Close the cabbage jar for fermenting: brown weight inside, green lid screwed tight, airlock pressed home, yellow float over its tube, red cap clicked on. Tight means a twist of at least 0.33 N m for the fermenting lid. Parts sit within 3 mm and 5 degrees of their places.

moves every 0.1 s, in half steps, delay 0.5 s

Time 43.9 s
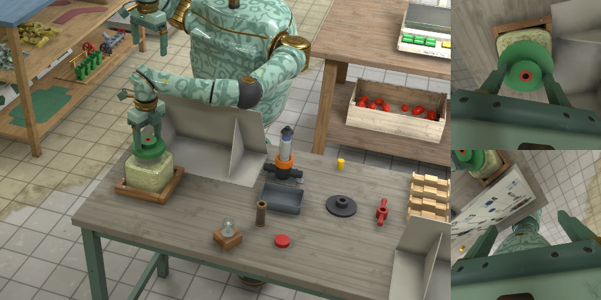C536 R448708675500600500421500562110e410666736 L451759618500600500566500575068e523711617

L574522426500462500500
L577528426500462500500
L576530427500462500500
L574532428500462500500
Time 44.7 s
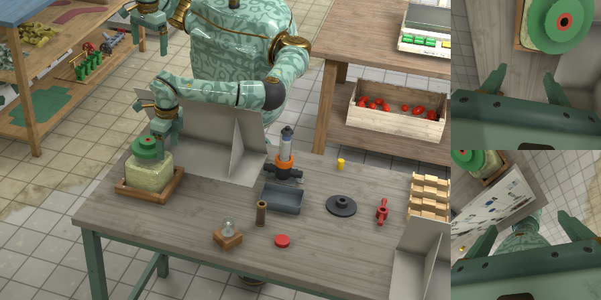C536 R448708675500600500421500562110e410666736 L469755599500600500537500593068e541708609

L576520424499456498500
L576520424500454497500
L568516433500458500500
L562514439500460500500
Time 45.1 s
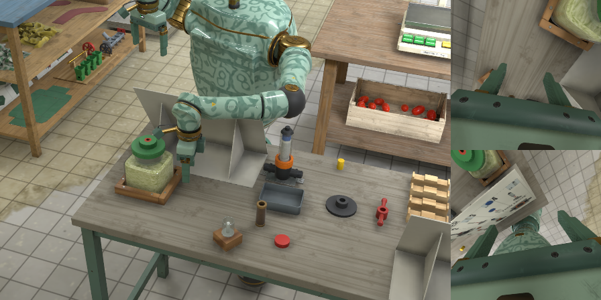C536 R448708675500600500421500562110e410666736 L486762583499600500508500600068e554711606

L547508453500470500500
L532504469497480500500
L517502485497490500500
L505500496500496500500
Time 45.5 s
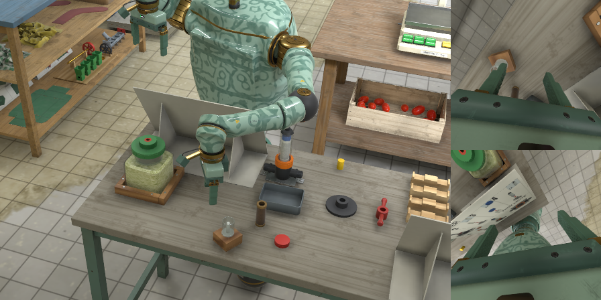C536 R448708675500600500421500562110e410666736 L502767566500600501475499597068e562714606

hold
hold
hold
hold
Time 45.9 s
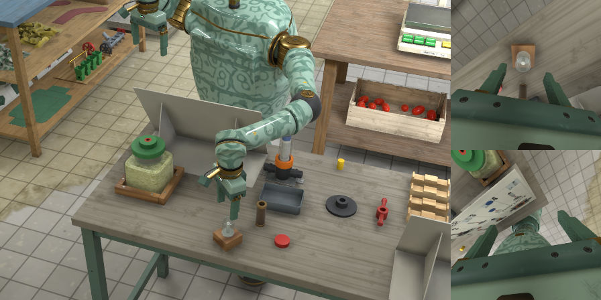C536 R448708675500600500421500562110e410666736 L513770555500600500453499588068e565715606

L500512503
L500528503
L500540503
L500544503
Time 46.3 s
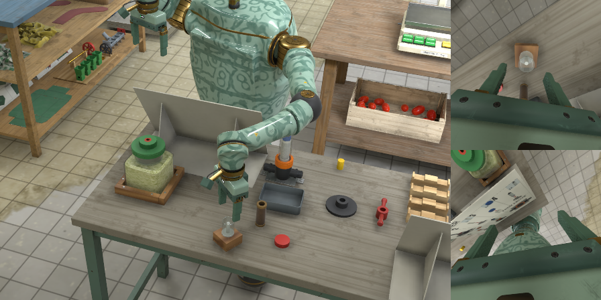C536 R448708675500600500421500562110e410666736 L513770555500600501452499587068e565715606

L501544502
L500536500
L500530500
L501526502
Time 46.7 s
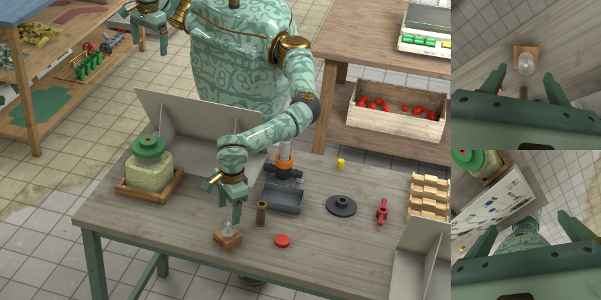C536 R448708675500600500421500562110e410666736 L513774555500600500452499588068e565716606

L501514502
hold
hold
L500498500499500498460
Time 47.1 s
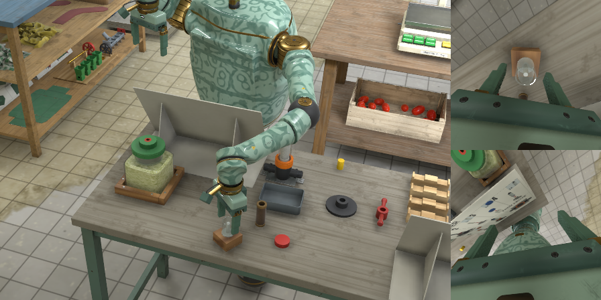C536 R448708675500600500421500562110e410666736 L513783555500600501452499588068e564721606

L500498500499500498460
L500498503500500500460
L500498503500500500490
L501496502500500500490
L500482500500500500490
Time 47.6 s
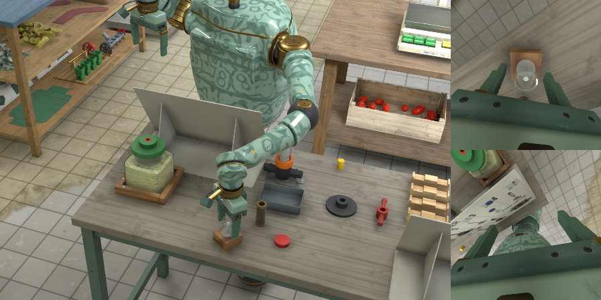C536 R448708675500600500421500562110e410666736 L513786555500600500452499588068e564723606

L500466500e504478499
L501454502
L496448505
L481444521
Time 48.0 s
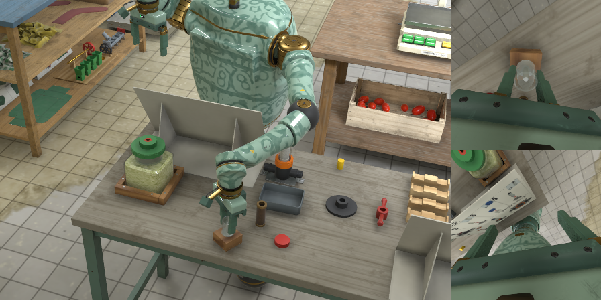C536 R448708675500600500421500562110e410666736 L513786555500600500452500588035e564722606

L464442536
L451444548
L441444558
L438446561
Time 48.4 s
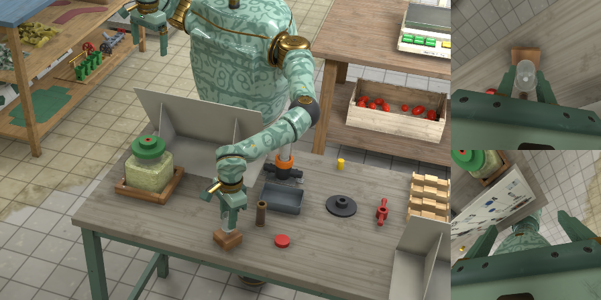C536 R448708675500600500421500562110e410666736 L513780555500600500452500588035e564719606

L438450561
L437452563
L436452564
L434452566
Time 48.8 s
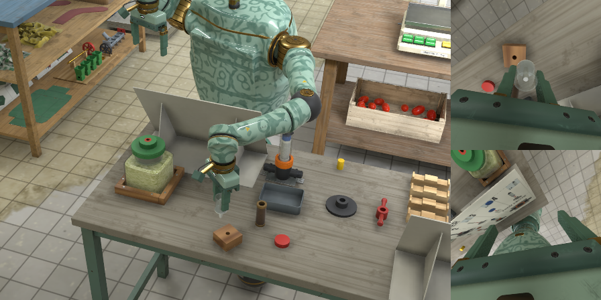C536 R448708675500600500421500562110e410666736 L506768562500600500452500588035e564713606

L434454566
L435456563
L435458563
L436462564
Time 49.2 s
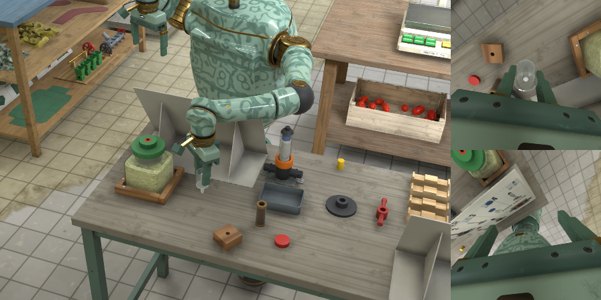C536 R448708675500600501421500562110e410666736 L492757575500600500452500587035e557707606

L435464567
L435466570
L435472570
L441484565
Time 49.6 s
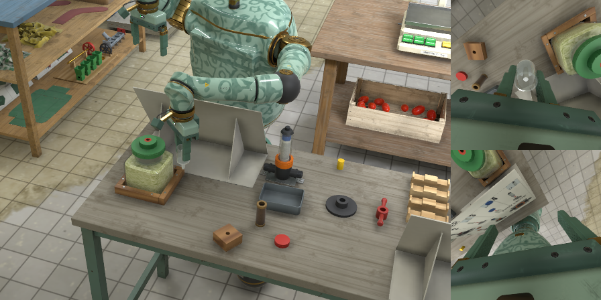C536 R448708675500600500421500562110e410666736 L478747589501600500452500587035e547699609

L449494559
L463502544
L477506529
L489504515
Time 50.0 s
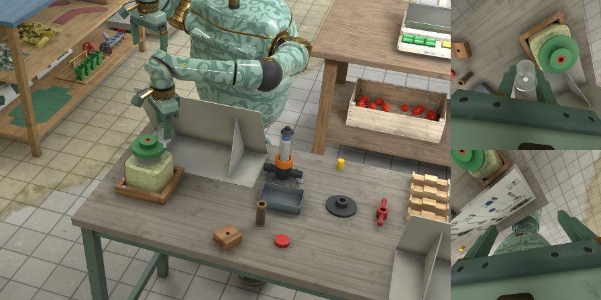C536 R448708675500600500421500562110e410666736 L463739604501600500451500587035e534693614

hold
hold
hold
L502512499
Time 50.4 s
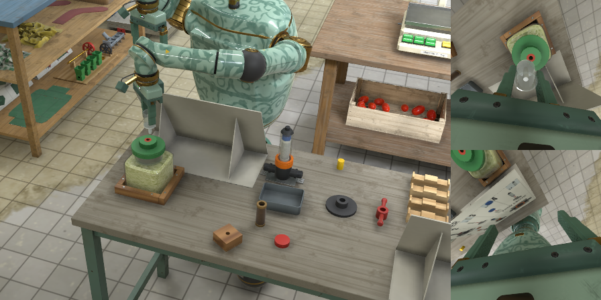C536 R448708675500600500421500562110e410666736 L452737616501600500451500587035e524691620

L502524496
L502530496
L502528499
L501524502
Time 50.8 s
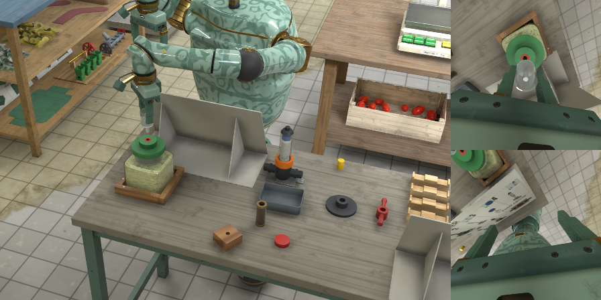C536 R448708675500600500421500562110e410666736 L451738618500600500451500587035e522691621

L501524502
L500522500
L500522500
L501520502
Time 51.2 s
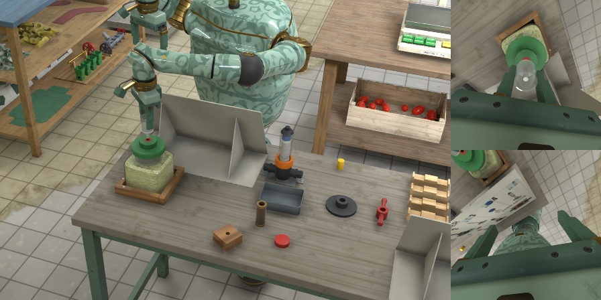C536 R448708675500600500421500562110e410666736 L451743617500600500451500587035e523694620

L501516502
L500514500
L502518499
L502518499500500500500
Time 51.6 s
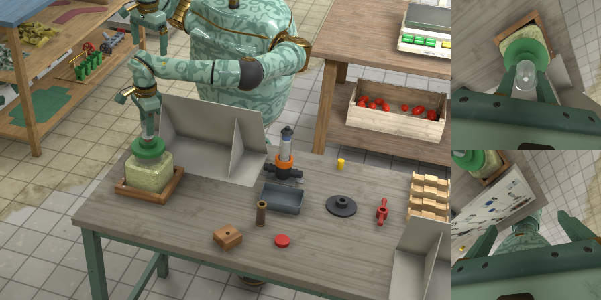C536 R448708675500600500421500562110e410666736 L451749617500600500452500587035e523697619

L502518499
hold
hold
L502506499
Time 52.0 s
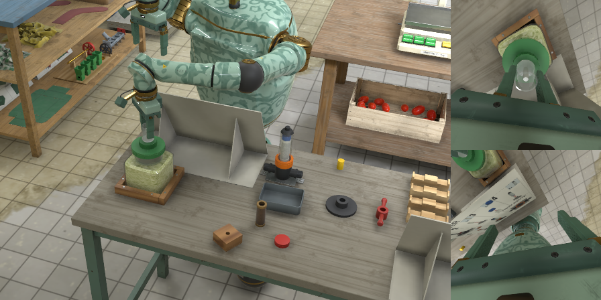C536 R449708676500600500421500562110e410666736 L451751618500600500452500587035e523699618

L502498499
L502496499
hold
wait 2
L503494500500500500511
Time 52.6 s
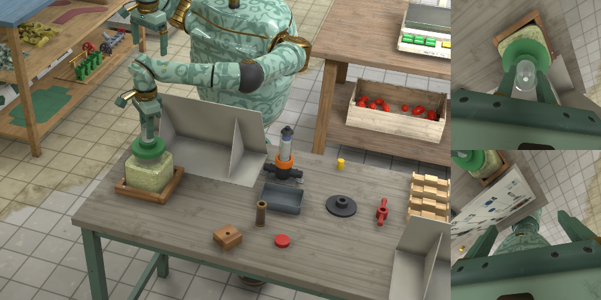C536 R448708675500600500421500562110e410666736 L451751618500600500452500588035e523699618

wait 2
L500500500
L500498500
L500482500
L501464502
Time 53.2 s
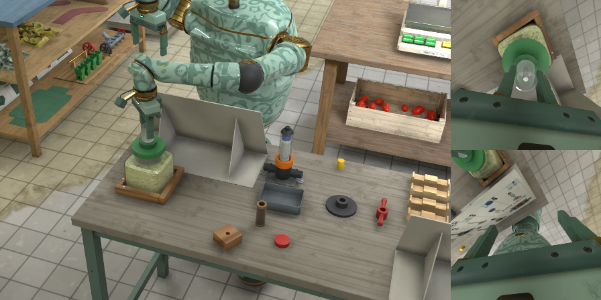C536 R448708675500600500421500562110e410666736 L451751617500600500452500587045e523699618

L501454502
L503450498500504500500
L515446484500510500500
L528448467500514500500
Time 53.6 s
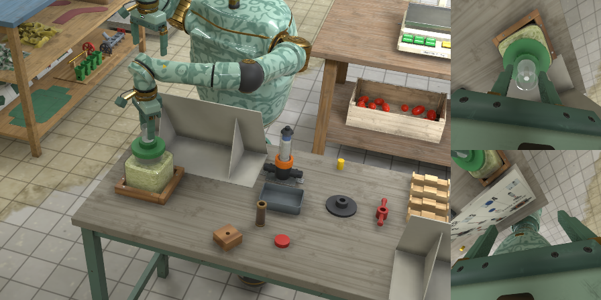C536 R448708675500600500421500562110e410666736 L451751617500600500452500587046e523698618

L541460450500516500500
L544476445500518500500
L534486455500514500500
L525490469500510500500
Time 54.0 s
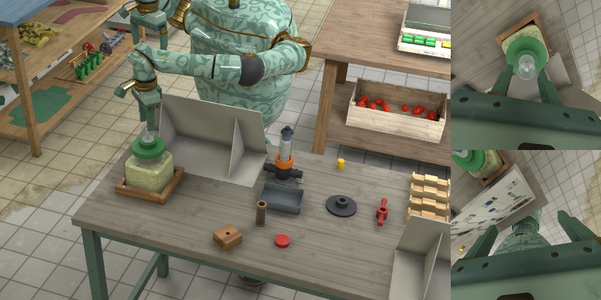C536 R448708675500600500421500562110e410666736 L451741617500600500453500588046e523693620

L514492485499506498500
hold
hold
hold
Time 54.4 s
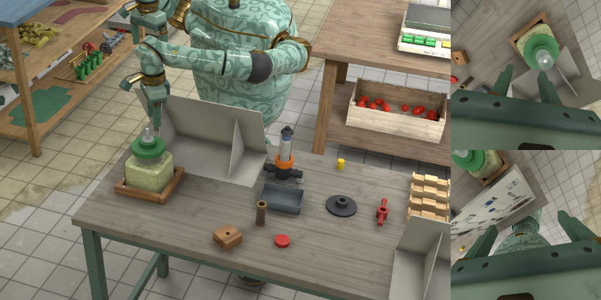C536 R448708675500600500421500562110e410666736 L459733607500600500464500593046e530691617

B499500501
B493503510
B481508526
B469513542
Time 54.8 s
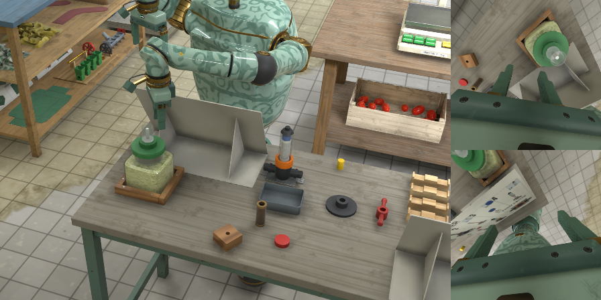C536 R448708675500600500421500562110e410666736 L462731603500600500468500595046e532691616

B460516554
B454518562
B453518563
B458516556
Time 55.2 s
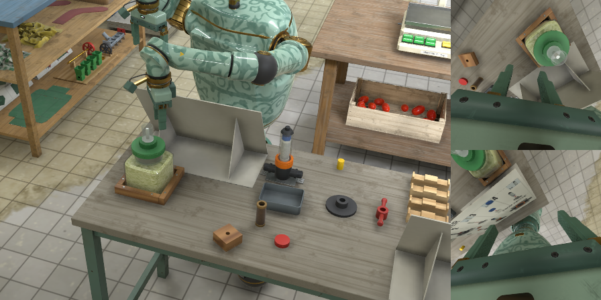C536 R449708675501600500420500561110e411666735 L464732603501600500467500594046e534691617

B465514547
B477510531
B489505515
hold
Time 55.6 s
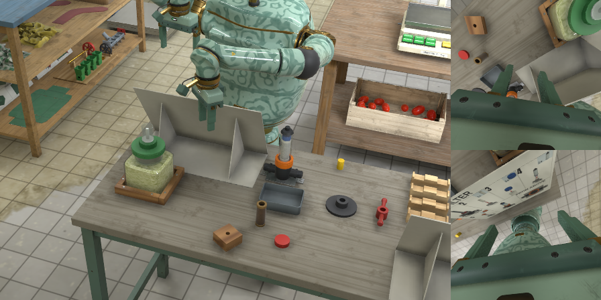C536 R476708673500600501412500547110e429666726 L502731604500600500453500588046e568691628

hold
hold
hold
hold
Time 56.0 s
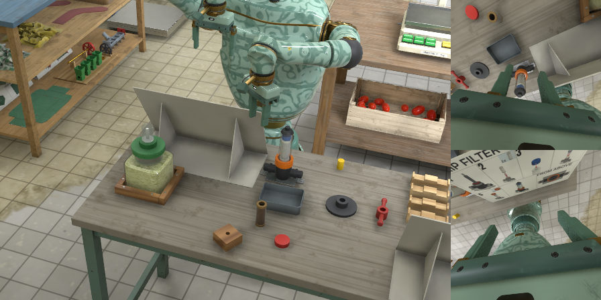C536 R500708675500600500406500535110e445666721 L535731610500600500441500581046e597691643

hold
L516508495500500500497
L538516492
L562528487
